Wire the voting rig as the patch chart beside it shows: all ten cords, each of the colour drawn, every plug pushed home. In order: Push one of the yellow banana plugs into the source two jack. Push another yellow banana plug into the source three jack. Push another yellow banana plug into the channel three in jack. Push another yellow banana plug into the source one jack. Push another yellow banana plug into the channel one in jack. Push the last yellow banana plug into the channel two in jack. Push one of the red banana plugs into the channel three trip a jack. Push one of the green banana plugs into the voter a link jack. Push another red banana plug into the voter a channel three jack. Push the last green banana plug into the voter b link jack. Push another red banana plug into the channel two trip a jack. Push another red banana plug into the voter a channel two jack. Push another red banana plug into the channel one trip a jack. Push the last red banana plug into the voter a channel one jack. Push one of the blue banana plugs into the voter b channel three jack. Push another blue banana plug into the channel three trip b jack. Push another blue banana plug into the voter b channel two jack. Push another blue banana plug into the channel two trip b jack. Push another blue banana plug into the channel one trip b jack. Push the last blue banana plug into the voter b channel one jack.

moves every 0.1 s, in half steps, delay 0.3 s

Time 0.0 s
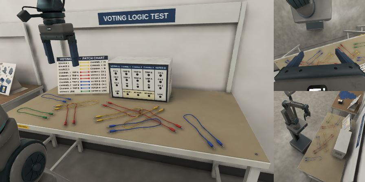C523 R437539395501600500412501547110e421487309

hold
B500500503
B502500510
B503500520
B505500532
B506500542
R498500499 B508500552
B509501560
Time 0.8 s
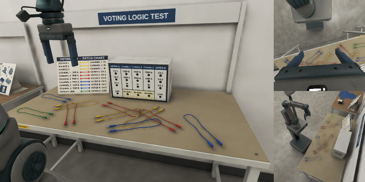C523 R434539396501600500410501544110e422487310

B511501567
B512501573
B512501579
B513501584
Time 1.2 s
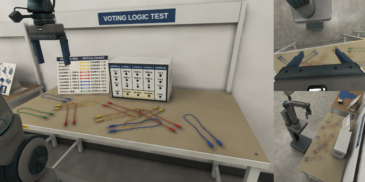C523 R423539401501600500405501531110e423487314

R498500499 B513501587
B514501588
B514501589
B514501588
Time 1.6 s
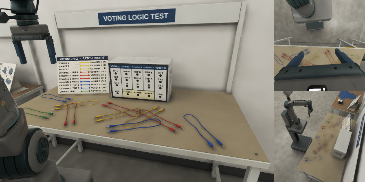C523 R406539404501600500400501509110e425487319

B513501586
B512501582
B512501578
B511501571
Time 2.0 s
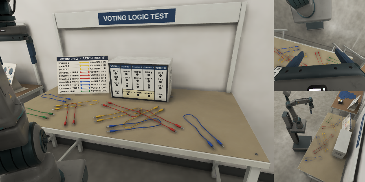C523 R386539404501600500401501485110e425487326

B510501564
B509501555
B507501546
B506501537
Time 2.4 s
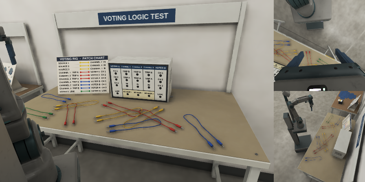C523 R369539399501600500406501465110e424487331

R502500501 B504501526
B503501516
B501500505
R502498501 B503500494
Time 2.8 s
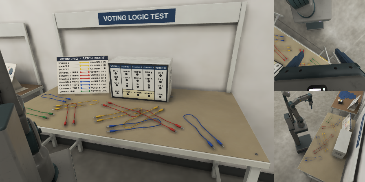C523 R360539395501600501412501453110e423487334

B508500481
B514500467
R500502504 B520500454
B524499443
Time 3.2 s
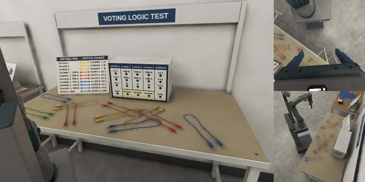C523 R359539395501600501412501452110e422487335

B528499433
R501500503 B532498425
B535498419
B537497413
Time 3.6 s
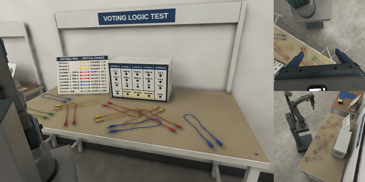C523 R364539410501600500407501463110e419487343

B538497410
B539496409
B538496412
B537497415
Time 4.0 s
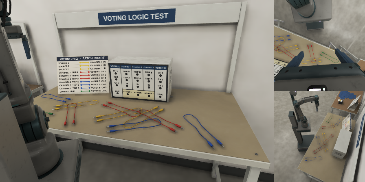C523 R376539432501600500401501484110e415487356

B534497423
B532497429
B528497436
B524498448
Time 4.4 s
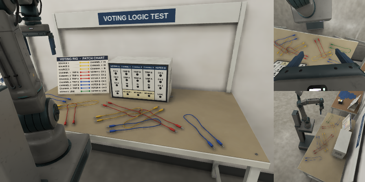C523 R394539454501600500400501508110e414487370

B519498460
B514499472
R498500499 B508499483
hold
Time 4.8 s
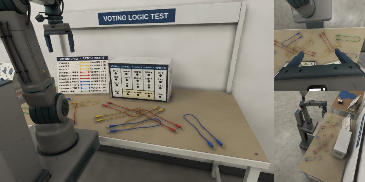C523 R411539466501600500403501525110e416487379

hold
hold
hold
B500500500
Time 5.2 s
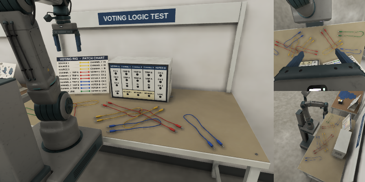C523 R415539468501600500404501529110e416487381

R500506500e500506500
R500520500e500520500
R500536500e500536500
R500550500e500544500
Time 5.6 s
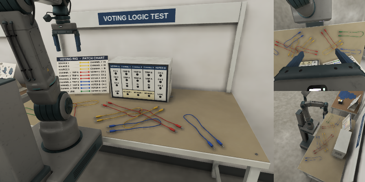C523 R414539468501600500404501529110e416487381

R500556500e500546500
R500552500e500546500
R500546500e500546500
R500544500e500546500
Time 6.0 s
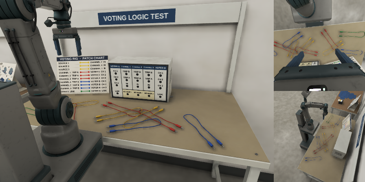C523 R414547468501600500404501529110e416495381

R500546500e500546500
R500546500e500546500
R500540500e500546500
R500528500e500542500
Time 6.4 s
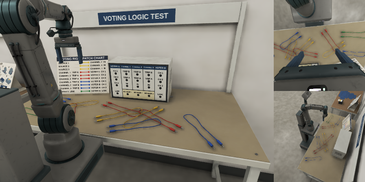C523 R414557468501600500404501529110e416504381

Re500526500
hold
hold
hold
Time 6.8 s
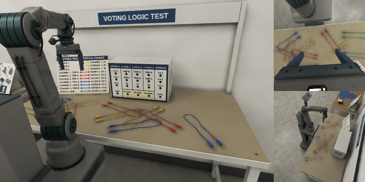C523 R414564468501600500404501529110e416512381

hold
R504502500500500500460
R524508505503504499460
R548514511507508499460
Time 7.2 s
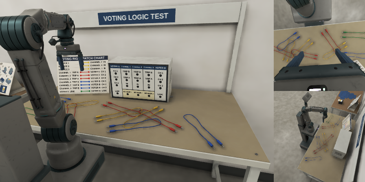C523 R414564468501600500404501529110e416512381

R574526517510512498460
R592536521513516497469
R602546524513518495500
R606546526514518494500
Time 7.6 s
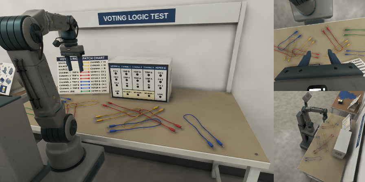C523 R423567470502600504406500533030e416512380

R606548524513518493500
R606548526513518491500
R606550526513518491500
R606550524513518491500
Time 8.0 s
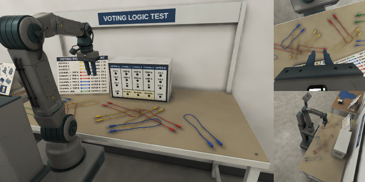C523 R443576475505599512410500544027e416511384

R606552524513516491500
R604552525512516490500
R604552525512518490500
R604554525512518490500
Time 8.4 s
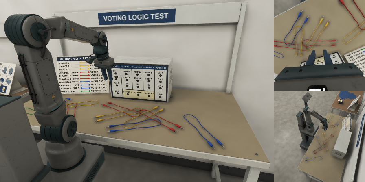C523 R464586480512597519416500554027e418510392

R604556525512518490500
R603556522512518490500
R602558524512516490500
R602558524511516487500
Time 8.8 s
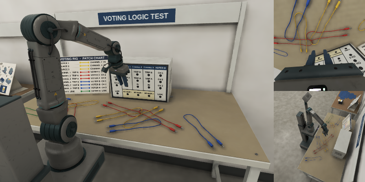C523 R484597485521595525423500564027e422511405

R602558524511518487500
R599558525510518489500
R598560524510516489500
R590560525507514490500
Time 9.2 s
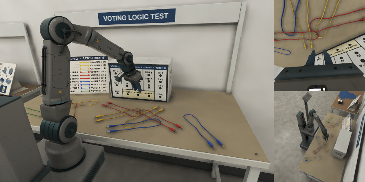C523 R504608490530591528431500572027e430514420

R578558523506510492500
R561554521505508494500
R537540516
R516522512
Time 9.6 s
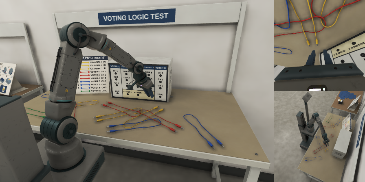C523 R522620495538588529438500579027e441520434

R504508506
hold
hold
R500500500
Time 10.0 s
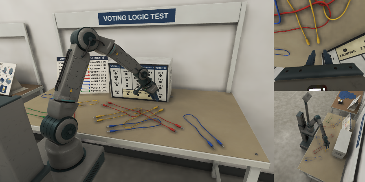C523 R527626497540587530440500580027e445524438

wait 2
R500516500
R499532497500498500500
R500548496
R497550496500496500500
R499548497
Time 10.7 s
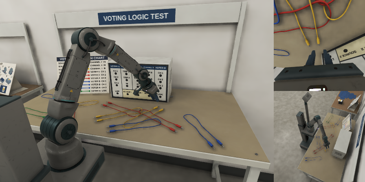C523 R527629497540587530439500579027e447524439

R501540498
R500532500
R500522500
R500514500
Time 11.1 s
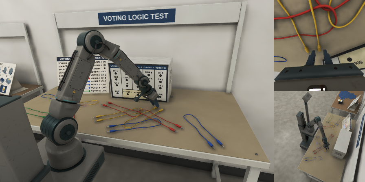C523 R527638497539587531438500578027e452527440

hold
hold
R502508501500500500473
hold
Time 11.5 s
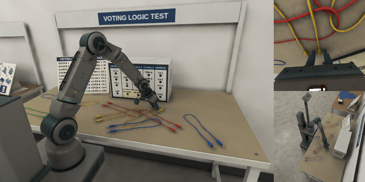C523 R527640497539586531438500578027e453528441

hold
R496508507499498502500
R495494506
R493472505
R484444505502494501500
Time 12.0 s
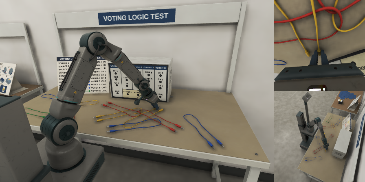C523 R528640496540586531438501579010e453528441

R470426503500486500500
R445434511500472500500
R417456523500458500500
R397480527500448500500
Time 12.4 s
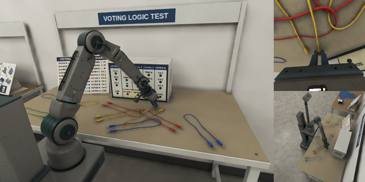C523 R525633497538587532436500577010e448524437

R389498530500444500500
R399514537499446502500
R417524550499452502500
R447526561499466502500
